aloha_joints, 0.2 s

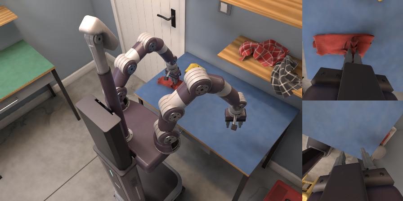R joints 31 10 20 111 8 33 -77, 378 -362 952, 14 1 -99, 63 -78 8, 50. L joints -3 40 20 90 -1 23 7, 513 168 818, 13 0 -99, 6 -100 1, 8. Torso joints 661. Base. Camera -384 -659 2066, 41 51 -76, 70 -71 -9
[-0.048, 0.690, 0.357, 1.565, -0.015, 0.394, 0.123, 0.09, 0.547, 0.173, 0.347, 1.937, 0.143, 0.573, -1.347, 0.53, 0.661, 0.000, 0.000, 0.000]

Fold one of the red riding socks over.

[-0.039, 0.703, 0.360, 1.557, 0.000, 0.385, 0.121, 0.08, 0.547, 0.173, 0.347, 1.937, 0.143, 0.573, -1.347, 0.53, 0.661, 0.000, 0.000, 0.000]
